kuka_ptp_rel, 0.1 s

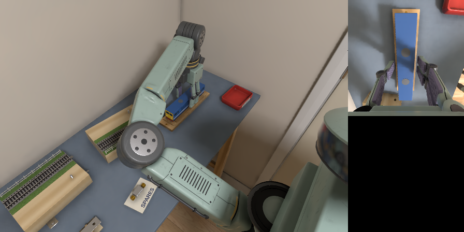R joints -22 116 74 94 63 102 12, 637 -246 61, 0 0 -100, -100 0 0, 55. Torso joints 451. Base. Camera 298 276 636, 41 -54 -74, -79 -61 1

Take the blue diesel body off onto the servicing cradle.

PTP_REL {A1 -0.01, A2 -0.15, A3 0.16, A4 0.19, A5 0.14, A6 -0.20, A7 -0.06}
